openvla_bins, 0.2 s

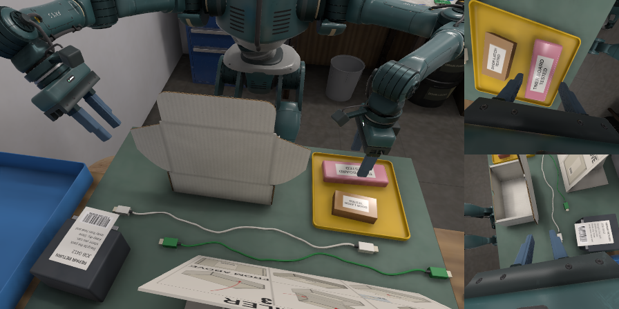R -240 -52 572, 53 67 52, -17 69 -71, 32. L 298 10 686, 1 68 73, 11 -73 68, 72. Base. Camera 585, -1 -67 -74

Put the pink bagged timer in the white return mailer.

128 128 128 128 128 128 73 129 138 139 128 129 129 167 128 128 128
